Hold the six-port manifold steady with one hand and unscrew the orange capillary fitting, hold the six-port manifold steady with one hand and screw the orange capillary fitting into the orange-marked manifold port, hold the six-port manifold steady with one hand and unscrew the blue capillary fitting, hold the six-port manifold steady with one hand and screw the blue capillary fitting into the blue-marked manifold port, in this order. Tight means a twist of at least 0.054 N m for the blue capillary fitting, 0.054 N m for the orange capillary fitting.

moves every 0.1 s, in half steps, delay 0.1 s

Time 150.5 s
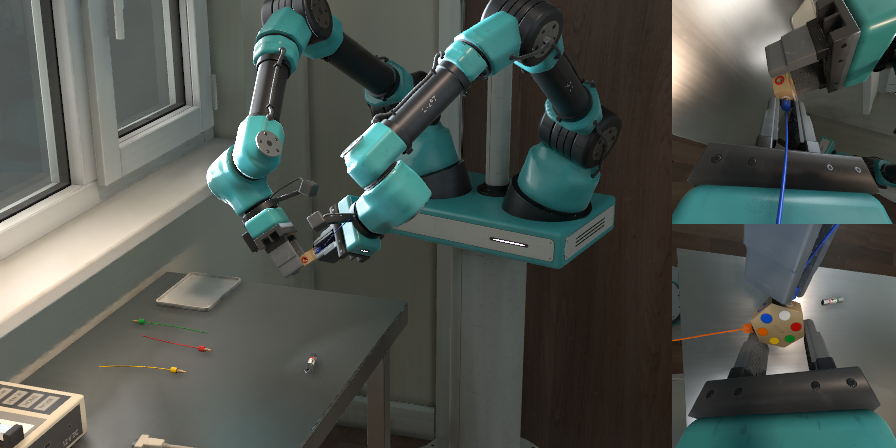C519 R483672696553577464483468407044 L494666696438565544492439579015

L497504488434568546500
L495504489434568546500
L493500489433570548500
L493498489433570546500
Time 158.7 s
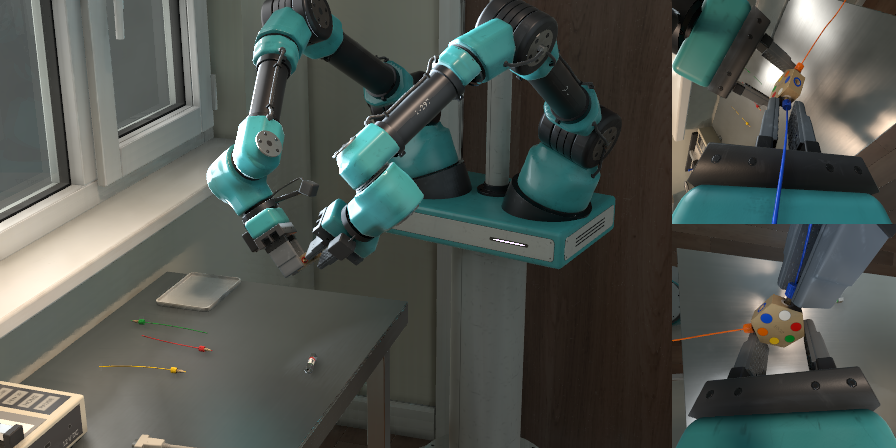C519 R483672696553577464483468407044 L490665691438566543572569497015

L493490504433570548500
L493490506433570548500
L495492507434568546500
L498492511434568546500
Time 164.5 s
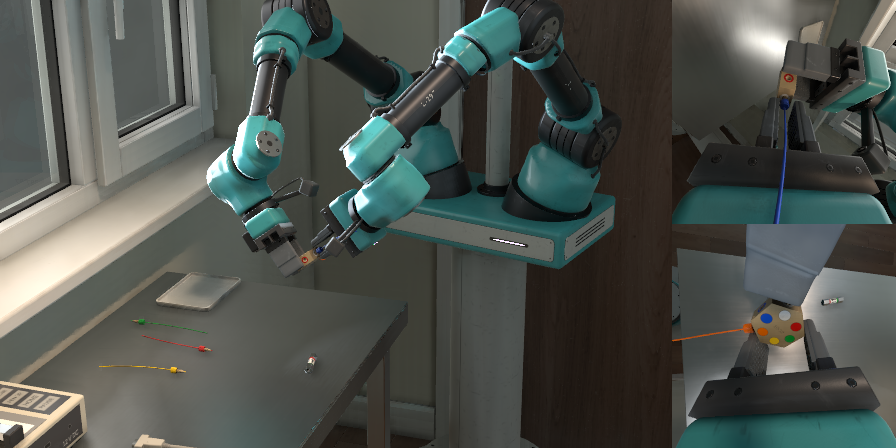C519 R483672696553577464483468407044 L493664697438565544444424533015

L505508495447554537500
L505510493438566545500
L502508491438566545500
L502508489434568546500
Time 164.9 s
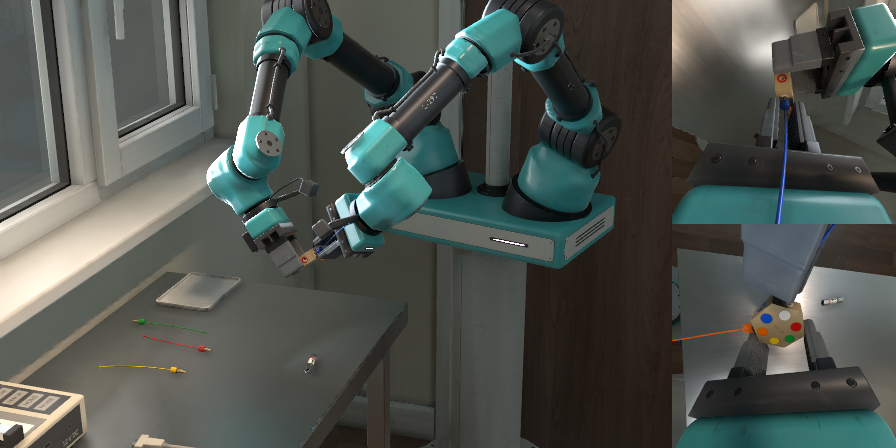C519 R483672696553577464483468407044 L494665696438565544476431569015

L500508490434568546500
L497506488434568546500
L495504489434568546500
L493500489433570546500
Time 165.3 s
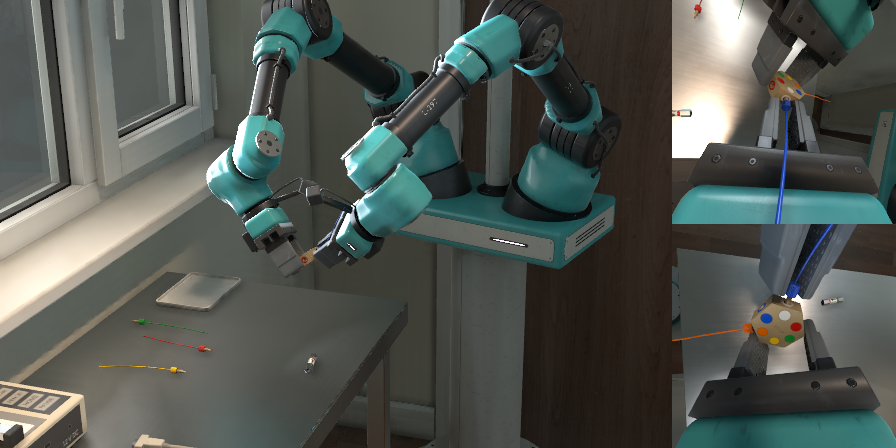C519 R483672696553577464483468407044 L494666694438565544536474590015

L491498490433570546500
L490496492433570546500
L490496494434570546500
L489494496433570548500
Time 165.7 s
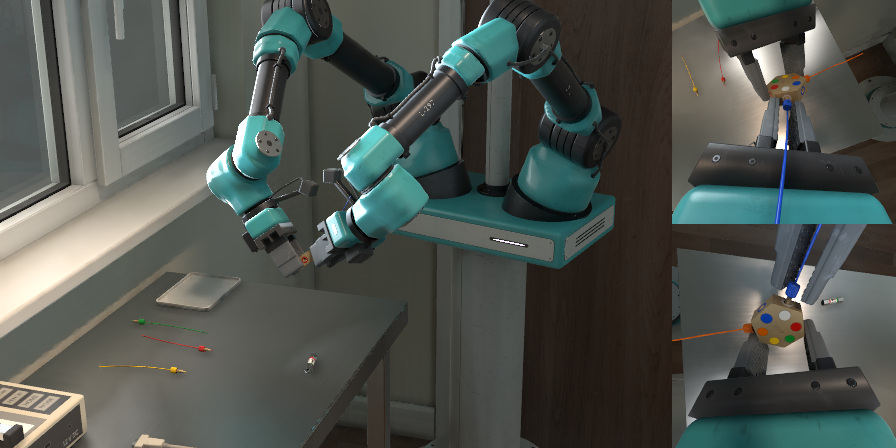C519 R483672696553577464483468407044 L492666692438566543575534556015

L489492496433570548500
L490492500433570546500
L492492502433570546500
L493490504433570548500
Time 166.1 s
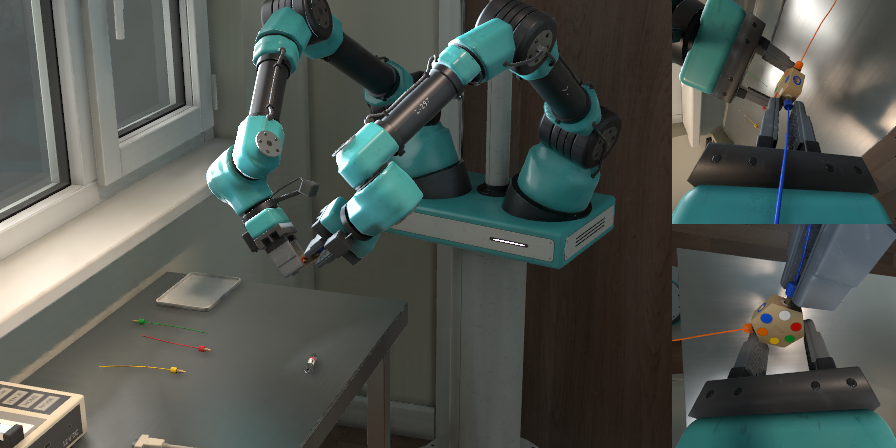C519 R483672696553577464483468407044 L490665691438566543568572488015

L495490505433570548500
L496490509434568546500
L498492511436568543500
L500494510436568543500
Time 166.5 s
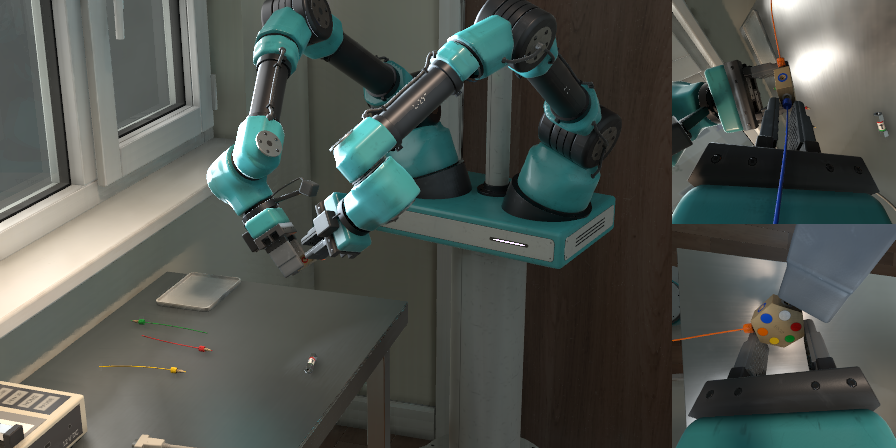C519 R483672696553577464483468407044 L489663692438565543519566427015

L503494512434568546500
L503496512436566545500
L505498511436566545500
L507500511434568546500
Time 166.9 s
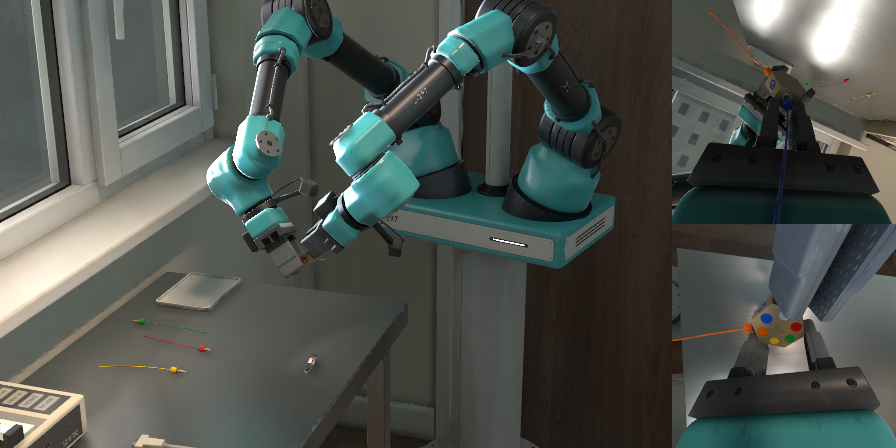C519 R483672696553577464483468407044 L489661695438565543460521411015

L508500508434568546500
L510504508434568546500
L512506506436566543500
L509506504440564542500
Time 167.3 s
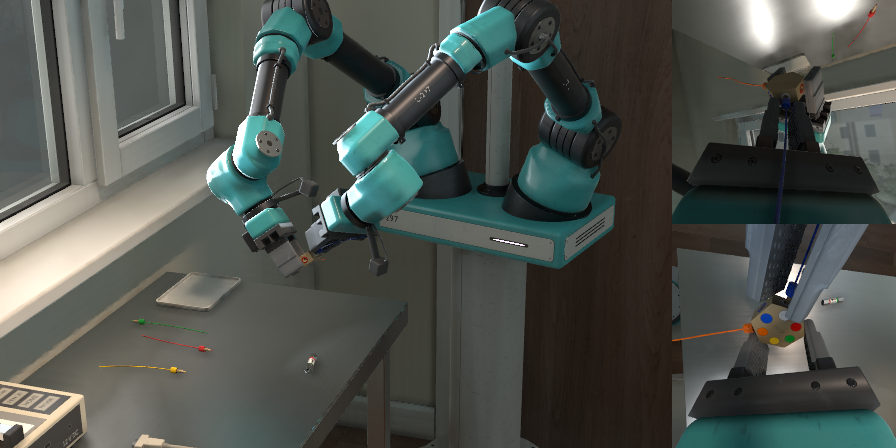C519 R483672696552577464483468407044 L491662697438565543424463446015

L507504503454548533500
L504504501471528519485
L502500500488512509500
L500500500497504503500
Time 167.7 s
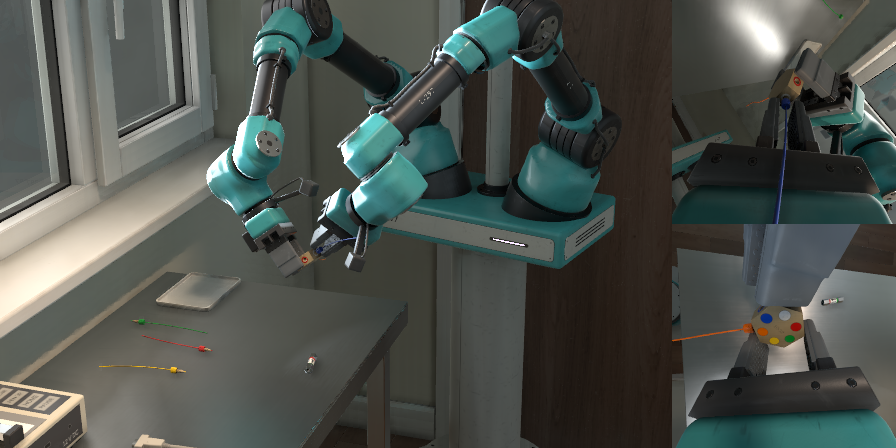C519 R483672696552577464483468407044 L492663698438565543425434492010

hold
hold
hold
L496496499527472482500
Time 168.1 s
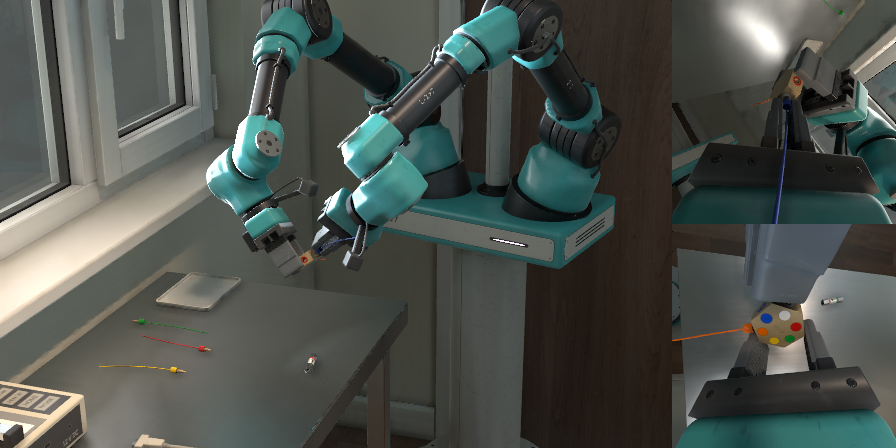C519 R483672696553577464483468407044 L492663698438565543426433494008

L491492496553446463500
L488492494564434457500
L490496494564432457500
L492496492564432457500
